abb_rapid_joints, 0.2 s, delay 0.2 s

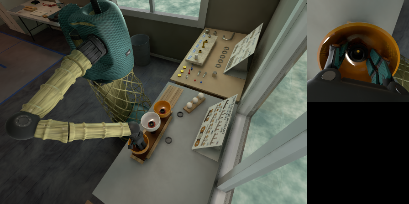R joints 123 79 20 123 -108 -56 152, 482 -475 137, 1 -1 -100, -97 26 -1, 63. Torso joints 827. Base. Camera 828 -752 1144, -33 51 -80, 90 43 -10
MoveAbsJ [123.1,78.9,20.1,123.5,-108.2,-55.9,151.7], vmax, fine, tool0;
g_MoveTo 62.8;
Set_torso [826.5];
Set_base [0.0,0.0,0.0];

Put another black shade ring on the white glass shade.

MoveAbsJ [125.5,80.7,20.0,124.3,-107.5,-58.4,151.7], vmax, fine, tool0;
g_MoveTo 62.5;
